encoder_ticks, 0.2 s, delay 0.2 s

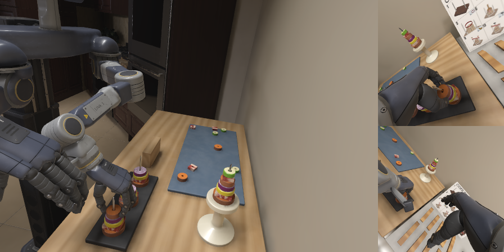R joints 76 81 -42 83 90 -102 -24, 443 -433 273, -1 1 -100, 88 48 0, 96, tips 15 -12 123, 21 106 124, 4 106 125, -13 107 122, -28 104 102. L joints -42 89 -99 42 60 -92 104, 446 -254 80, 0 0 -100, -95 -33 0, 31, tips 15 -22 125, 24 -68 126, 6 -68 126, -10 -43 56, -22 -42 51. Torso joints 585. Base. Camera 717 -625 542, -24 88 -42, 94 32 12
2909,2973,1567,2989,3074,885,1779,96,15,-12,123,21,106,124,4,106,125,-13,107,122,-28,104,102,1571,3065,917,2524,2736,1002,3231,31,15,-22,125,24,-68,126,6,-68,126,-10,-43,56,-22,-42,51,585,0,0,2048

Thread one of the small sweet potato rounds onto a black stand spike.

2910,2973,1567,2989,3074,885,1779,96,15,-12,123,21,106,124,4,106,125,-13,107,122,-28,104,102,1576,3088,931,2533,2739,980,3220,48,15,-15,125,24,-78,126,6,-78,126,-10,-41,59,-22,-40,54,585,0,0,2048
